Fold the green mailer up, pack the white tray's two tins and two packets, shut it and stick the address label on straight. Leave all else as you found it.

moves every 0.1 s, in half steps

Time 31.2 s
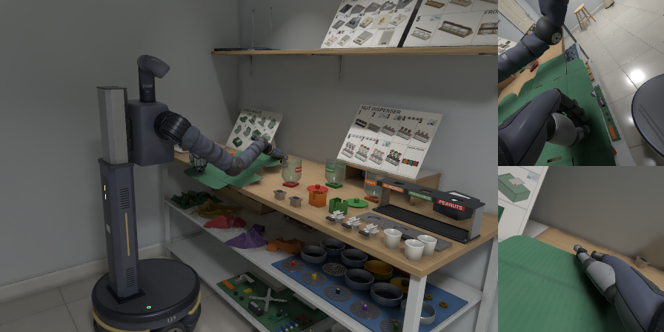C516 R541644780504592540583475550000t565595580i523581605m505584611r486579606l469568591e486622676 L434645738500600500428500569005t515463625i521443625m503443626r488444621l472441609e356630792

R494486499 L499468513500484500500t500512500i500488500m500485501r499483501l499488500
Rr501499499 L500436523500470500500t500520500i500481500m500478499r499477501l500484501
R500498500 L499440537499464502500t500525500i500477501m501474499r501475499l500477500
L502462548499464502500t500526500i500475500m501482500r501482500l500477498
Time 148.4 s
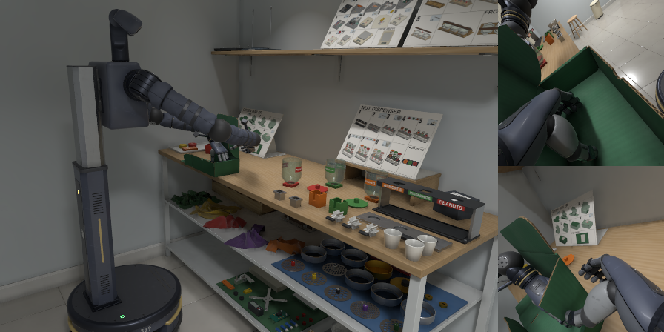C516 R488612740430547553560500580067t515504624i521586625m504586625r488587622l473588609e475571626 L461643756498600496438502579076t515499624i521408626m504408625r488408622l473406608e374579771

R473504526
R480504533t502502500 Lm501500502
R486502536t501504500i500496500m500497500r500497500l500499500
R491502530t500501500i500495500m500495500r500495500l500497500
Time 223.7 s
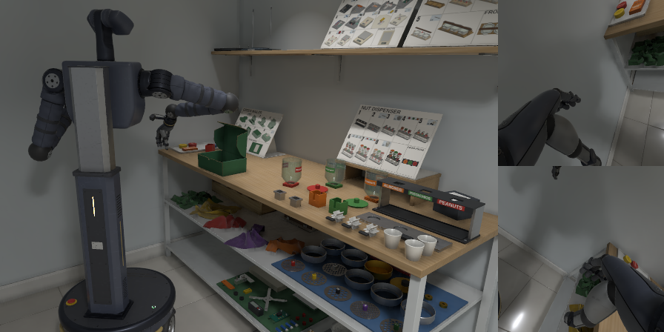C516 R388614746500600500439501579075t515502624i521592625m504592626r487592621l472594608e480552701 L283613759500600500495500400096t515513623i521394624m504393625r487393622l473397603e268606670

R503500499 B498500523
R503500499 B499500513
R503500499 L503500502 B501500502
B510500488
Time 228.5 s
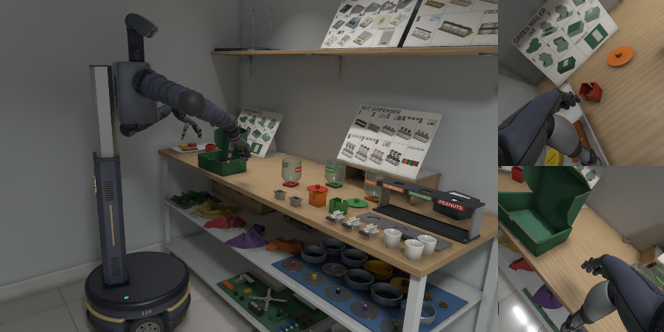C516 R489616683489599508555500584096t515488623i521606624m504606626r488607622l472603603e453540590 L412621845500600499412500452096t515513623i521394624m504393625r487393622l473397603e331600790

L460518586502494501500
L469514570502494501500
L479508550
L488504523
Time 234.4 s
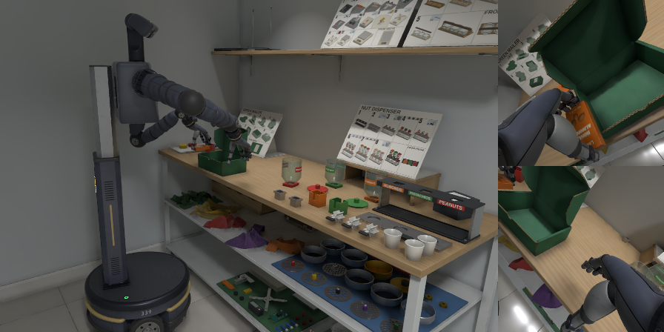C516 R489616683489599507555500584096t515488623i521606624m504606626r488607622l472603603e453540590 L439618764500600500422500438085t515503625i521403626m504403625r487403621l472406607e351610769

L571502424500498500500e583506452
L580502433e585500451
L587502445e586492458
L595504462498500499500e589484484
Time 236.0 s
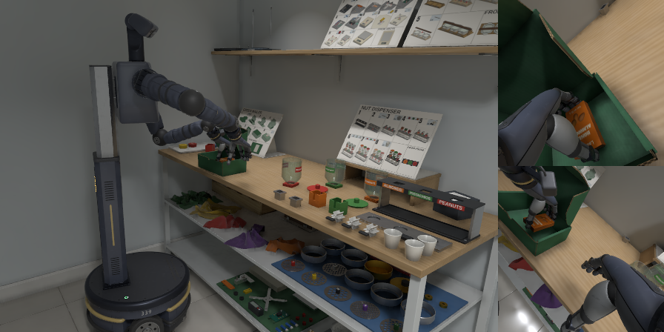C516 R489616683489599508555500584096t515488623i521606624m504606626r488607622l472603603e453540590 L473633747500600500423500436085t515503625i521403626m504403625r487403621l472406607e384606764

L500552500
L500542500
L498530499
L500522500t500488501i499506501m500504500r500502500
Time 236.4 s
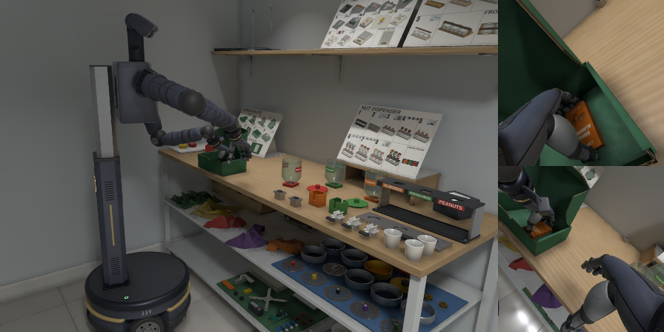C516 R489616683489599508555500584096t515488623i521606624m504606626r488607622l472603603e453540590 L473641747500600500423500436085t515503625i521403625m504403625r488403622l472406607e381607763

L500512500t500496500i500502500m500501500r500501500
Lt500501500i500499500m500499500r500499500
Lt500502500i500498500m500498500r500498500l500498499
Lt500502500i500498500m500496500r500496500l500497499
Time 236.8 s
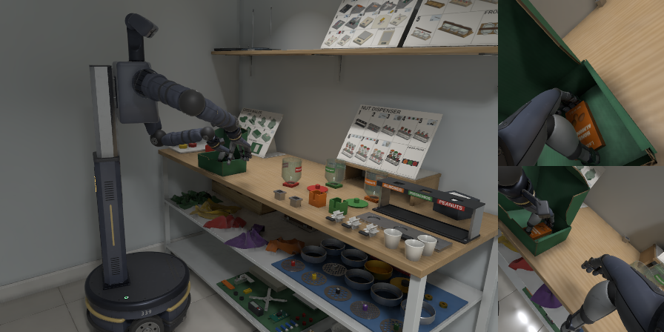C516 R489616683489599508555500584096t515488623i521606624m504606626r488607622l472603603e453540590 L473643747500600500423500436090t515506624i521401625m504401625r488401622l473406607e380607763

Lt500503500i500496500m500495500r500495500l500495498
Lt500504500r500495500l500492496
Li500497500l500494497
Lm500499500
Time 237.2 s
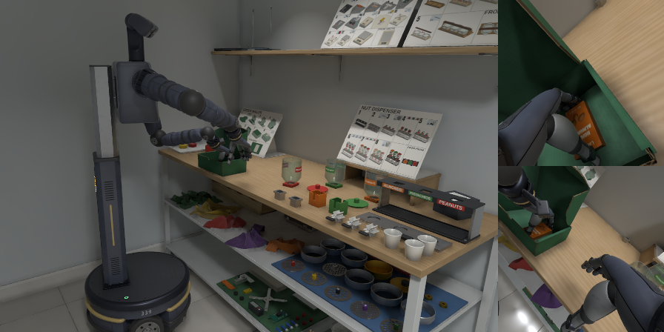C516 R489616683489599508555500584096t515488623i521606624m504606626r488607622l472603603e453540590 L473643747500600500423500436096t515510624i521397625m504397625r488396622l473399604e380607763

Ll499498499
hold
hold
L500454500e514496508
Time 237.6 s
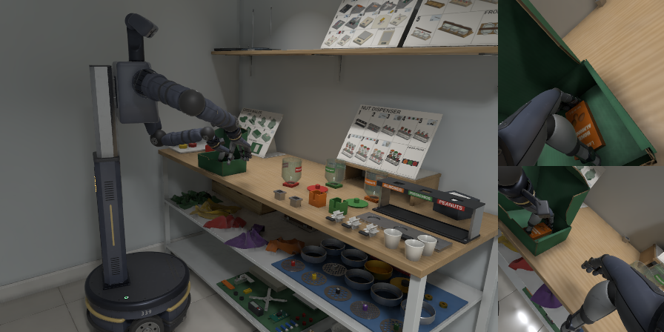C516 R489616683489599508555500584096t515488623i521606624m504606626r488607622l472603603e453540590 L473642747499600500423500436096t515510624i521398625m504396625r488396622l472397603e380607763

L497408501e523492509
L481398505e515494507
L459414506e497500510
L430444512
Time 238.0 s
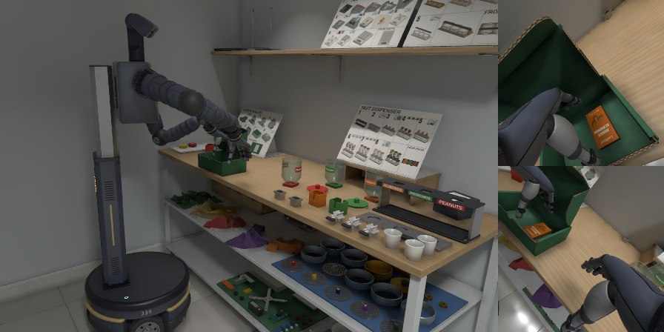C516 R490616683489599508555500584096t515488623i521606624m504606626r488607622l472603603e453540590 L467621748501600500423500436096t515510624i521398625m504396625r488396622l472397603e383607765

L406474521
L401492534499498502500
L406496548500496500500t500502500i500496499m500497500r500497500l500498499
L414498562502492501500e418500547
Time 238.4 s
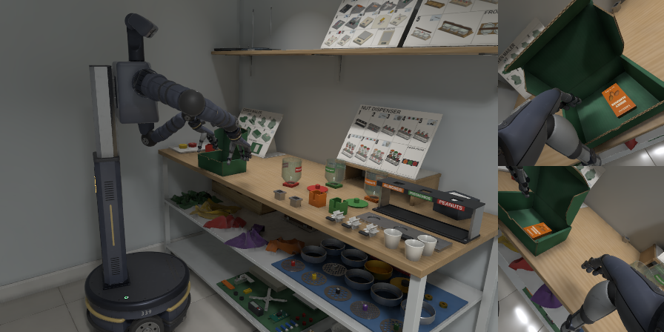C516 R489616683489599508555500584096t515488623i521606624m504606626r488607622l472603603e453540590 L446619757501600500424501435096t515511623i521396625m504395625r487394622l472396603e366609772

L424498573501490503500e422494551
L433498584499488502500e425488551
L442500589500486500500e429482548
L455500594502484501500e441478544
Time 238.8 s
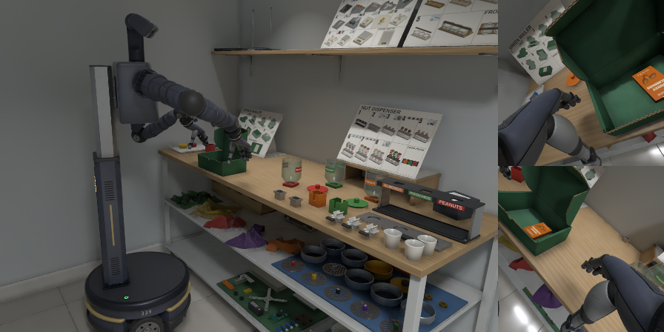C516 R489616683489599508555500584096t515488623i521606624m504606626r488607622l472603603e453540590 L432619775500600500431500427096t515512623i521394624m504394625r487393622l472396602e349607783

L468500600502482501500e453476539
L475500604500480500500e460476536
L477500605500480500500e465478535
L484500605502482501500e475478534
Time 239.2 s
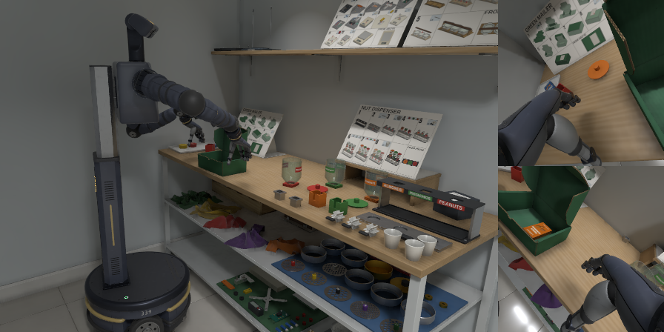C516 R489616683489599508555500584096t515488623i521606624m504606626r488607622l472603603e453540590 L427619799500600500443500418096t515512623i521394624m504394625r487393622l472396602e339602792

L494502604502484501500e488480532
L507504605500486500500e500482531
L516506605500488500500
L519506605503488499500
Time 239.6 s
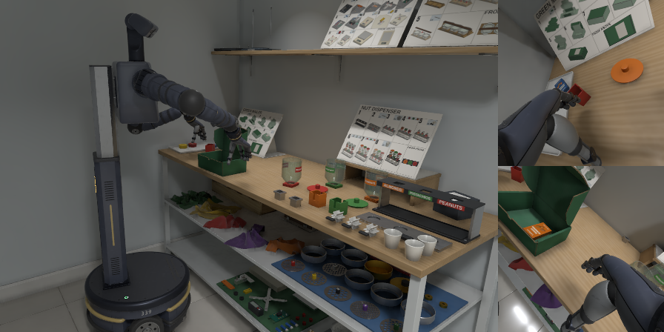C516 R489616683489599508555500584096t515488623i521606624m504606626r488607622l472603603e453540590 L428620822500600499451499413096t515512623i521394624m504394625r487393622l472396602e339598799

L519506605503488499500
L517506604500488500500
L517506604500488500500
L517506604503488499500
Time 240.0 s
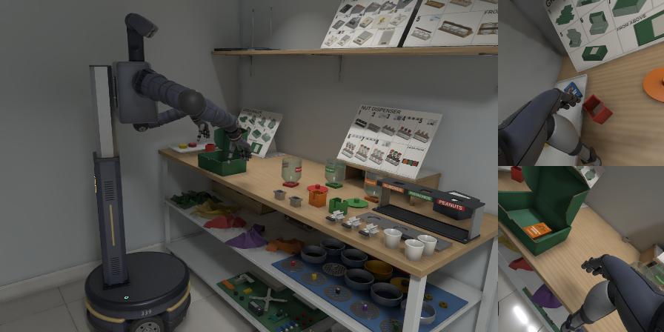C516 R489616683489599508555500584096t515488623i521606624m504606626r488607622l472603603e453540590 L432621845500600499459499409096t515512623i521394624m504394625r487393622l472396602e345595805

L520506603503490499500
L520506603503490499500e540478534
L519504605501488498500
L519506605501488498500
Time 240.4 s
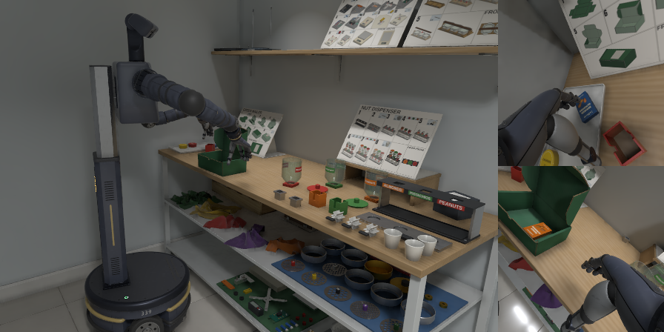C516 R489616683489599508555500584096t515488623i521606624m504606626r488607622l472603603e453540590 L437622868500600499467499405096t515512623i521394624m504394625r487393622l472396602e354590812

L519506600503490499500
L515504579502492501500
L510502557502494501500
L506502529503496499500
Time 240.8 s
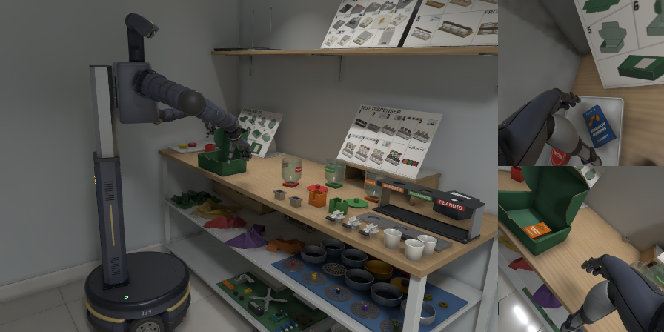C516 R490616683489599508555500584096t515488623i521606624m504606626r488607622l472603603e453540590 L439623885500600499473499404096t515512623i521394624m504394625r487393622l472396602e365585816

hold
hold
hold
L502528508
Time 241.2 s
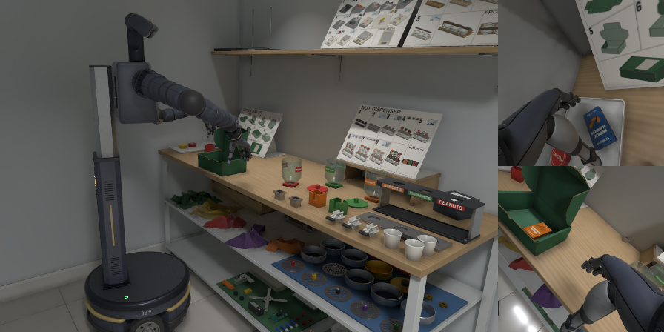C516 R489616683489599508555500584096t515488623i521606624m504606626r488607622l472603603e453540590 L440624885500600500473500404096t515512623i521394624m504394625r487393622l472396602e366585816

L504556516
L505562515
L505552508
L501542503
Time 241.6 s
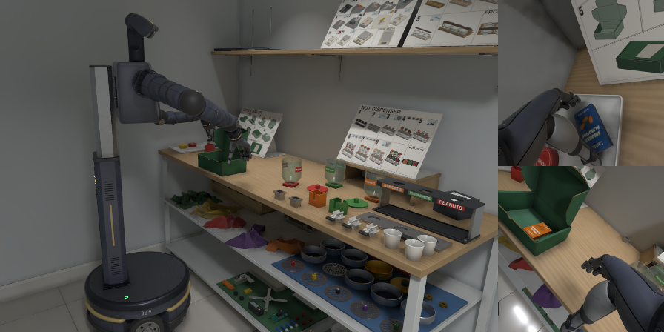C516 R490616683489599508555500584096t515488623i521606624m504606626r488607622l472603603e453540590 L441636888500600500473500404096t515512623i521394624m504394625r487393622l472396602e369586815

L498536499
L498528499
L500518500
L500508500
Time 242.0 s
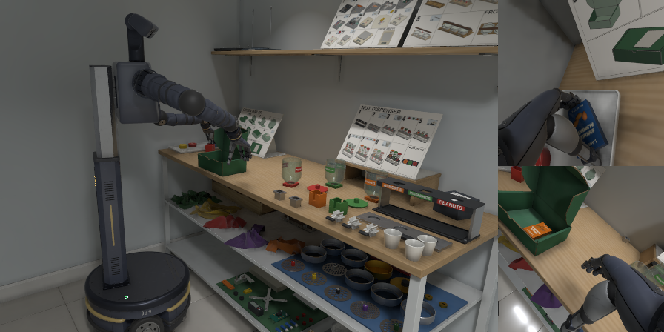C516 R489616683489599508555500584096t515488623i521606624m504606626r488607622l472603603e453540590 L441642887500600500473500404096t515512623i521394624m504394625r487393622l472396602e371587813

L500502500
hold
Lt500494501i500508501m500504500r500504500l500503502
Lt500487501i500509501m500512500r500512500l500509505
Lt500493501i500507501m500512500
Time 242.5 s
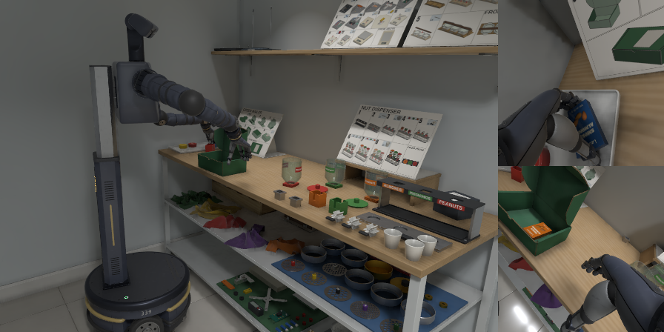C516 R489616683489599508555500584096t515488623i521606624m504606626r488607622l472603603e453540590 L441642887500600500473500404093t515508624i521401625m504398625r488398622l472399604e371587813

Lt500500501i500501500m500499500l500504502
Lt500494503i500505501m500497500r500499500l500501501
Lt499486504i500507501m500499500r500501500
Lt499481503i500510502m500504500
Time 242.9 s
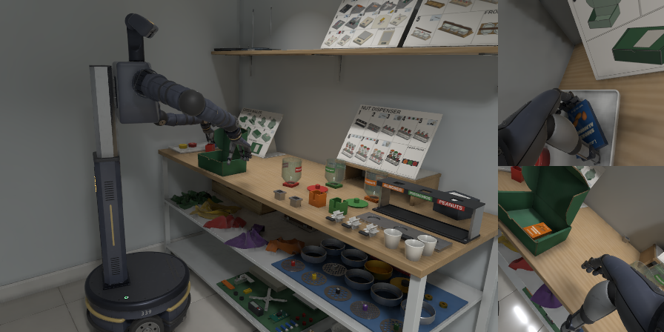C516 R489616683489599508555500584096t515488623i521606624m504606626r488607622l472603603e453540590 L441642888500600500473500404089t515505625i521402625m504399625r487401622l472405607e371587813

Lt500484502
Li500511502r500504501l500499500
Li500512501m500504500
hold
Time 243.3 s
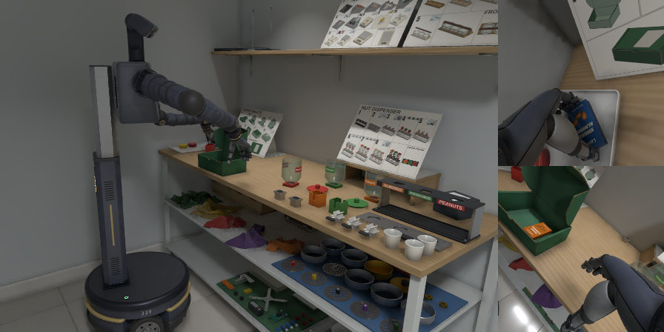C516 R489616683489599508555500584096t515488623i521606624m504606626r488607622l472603603e453540590 L441642887500600500473500404086t515503625i521403626m504401625r487402622l472405607e371587813

L500494500
L500454500
L499414495
L492410470500504500500
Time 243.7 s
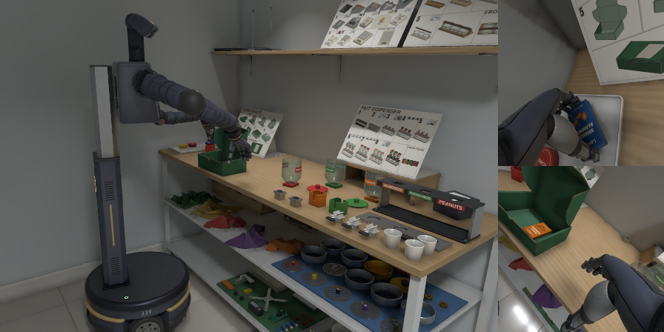C516 R490616683489599507555500584096t515488623i521606624m504606626r488607622l472603603e453540590 L440633887500600500473500404086t515504625i521404625m504402625r487402622l472405607e368586815

L489430440500506500500e452504502
L485458416499508502500
L481482403497512501500
L480494397497512501500
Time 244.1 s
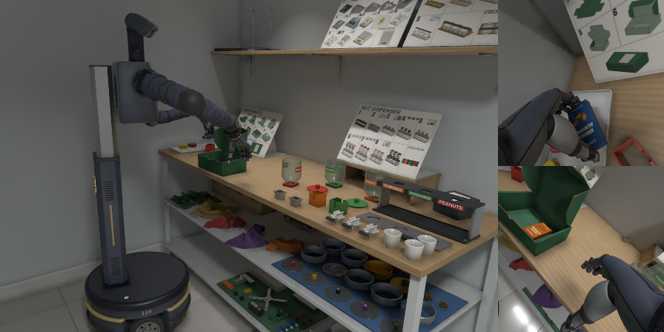C516 R489616683489599508555500584096t515488623i521606624m504606626r488607622l472603603e453540590 L437622870500600501467501406086t515504625i521404625m504402625r487402622l472405607e357589813

L481494395500510500500
L482494394500510500500
L482496394497512501500
L481496395497512501500
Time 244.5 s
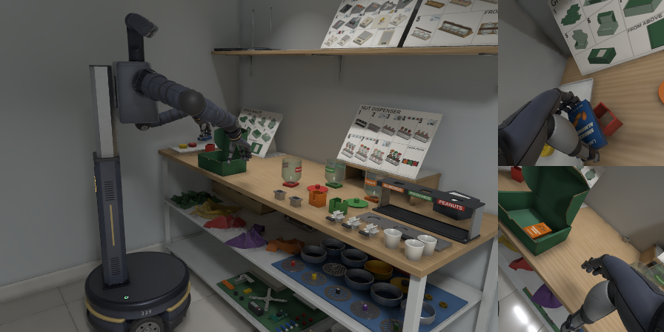C516 R489616683489599508555500584096t515488623i521606624m504606626r488607622l472603603e453540590 L433621847500600501459501409086t515504625i521404625m504402625r487402622l472405607e346594806

L481494395497510501500
L481494395499510502500e471512475
L481496395499512502500e474512477
L482496394497512501500e479514473
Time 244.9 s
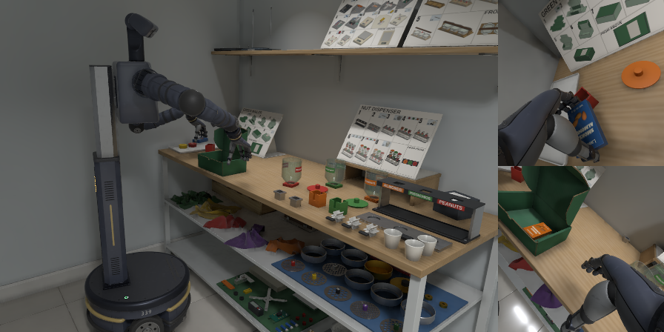C516 R489616683489599508555500584096t515488623i521606624m504606626r488607622l472603603e453540590 L429620824500600501452501412086t515504625i521404625m504402625r487402622l472405607e340597800

L484494395498512499500
L488496395500512500500
L497498393499514502500
L510498394497516501500
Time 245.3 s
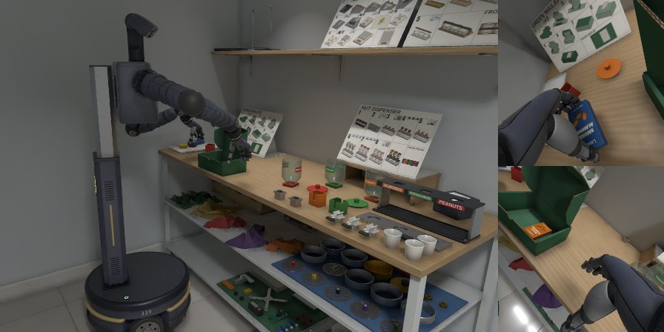C516 R489616683489599508555500584096t515488623i521606624m504606626r488607622l472603603e453540590 L426619801500600501444501417086t515504625i521404625m504402625r487402622l472405607e338601793

L520498397497518501500e533520473
L526500399499520502500
L527500400500520500500
L535500402500518500500
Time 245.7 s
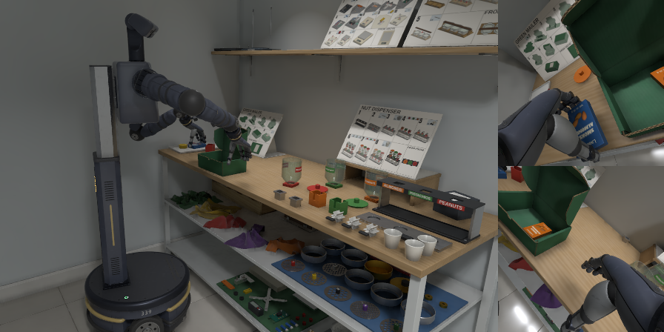C516 R489616683489599507555500584096t515488623i521606624m504606626r488607622l472603603e453540590 L431619778500600501433500426086t515504625i521404625m504402625r487402622l472405607e346605785

L547502407498516499500
L560502415497514501500
L572502431499512502500t500487502i499510502m500502501r501502500e580508464
L583504466500510500500e579498482
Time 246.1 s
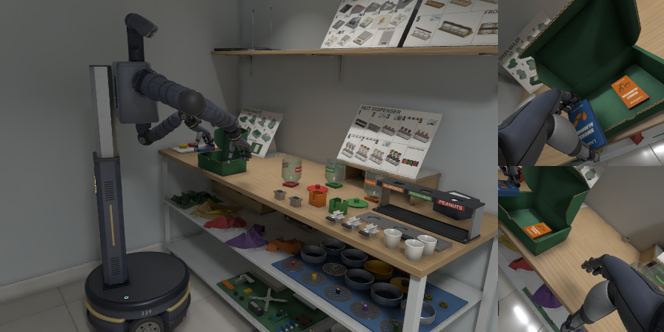C516 R489616683489599508555500584096t515488623i521606624m504606626r488607622l472603603e453540590 L444619760499600500425500434086t515504625i521403625m504402625r487402622l472405607e362609775

L586508500498506499500e568494496
L570508523498504499500
L546504532
L523502523
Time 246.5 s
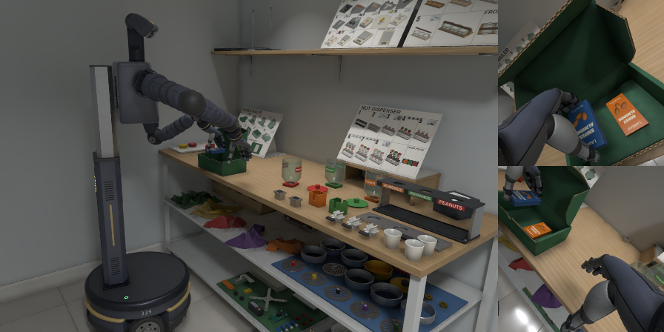C516 R490616683489599508555500584096t515488623i521606624m504606626r488607622l472603603e453540590 L459621762499600500423499437086t515504625i521403626m504402626r488402622l472405607e374607776

hold
hold
hold
L499534502
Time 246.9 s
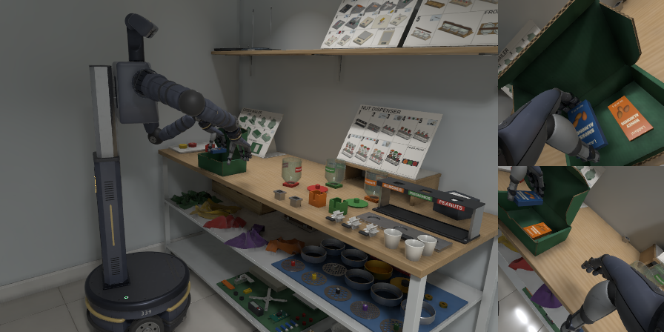C516 R489616683489599508555500584096t515488623i521606624m504606626r488607622l472603603e453540590 L460621763500600500423500437086t515504625i521403626m504402626r488402622l472405607e374607776

L499566502e472502511
L498570499e475500515
L498560499
L500550500
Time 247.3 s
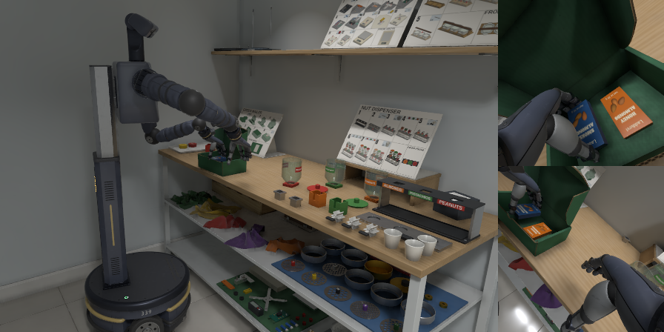C516 R489616683489599508555500584096t515488623i521606624m504606626r488607622l472603603e453540590 L460635763499600500423500437086t515504625i521403626m504402626r488402622l472405607e369608778

L500540500
L500530500
L500520500t500490502i500508501m500501500
L500510500t500497501i500503501r500501500
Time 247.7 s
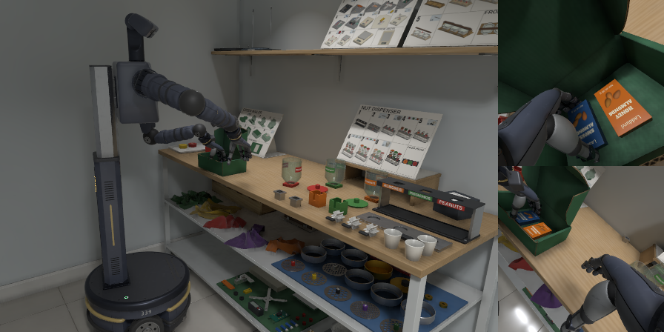C516 R489616683489599508555500584096t515488623i521606624m504606626r488607622l472603603e453540590 L460642763500600500423500437087t515504625i521403626m504402626r488402622l472405607e367608777

Lt500501500i500499500m500499500r500499500l500499500
Lt500501500i500498500m500497500r500497500l500498499
Lt500501500i500498500m500496500r500496500l500498499
Li500498500
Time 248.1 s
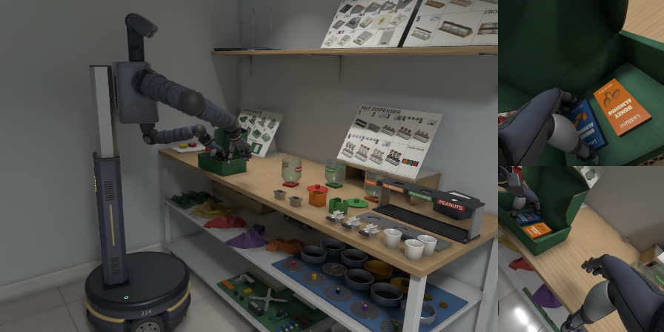C516 R489616683489599508555500584096t515488623i521606624m504606626r488607622l472603603e453540590 L460642763500600500423500437092t515507625i521400626m504399626r488400622l473405607e367608777

Lm500499500r500499500
hold
hold
hold
L500458500
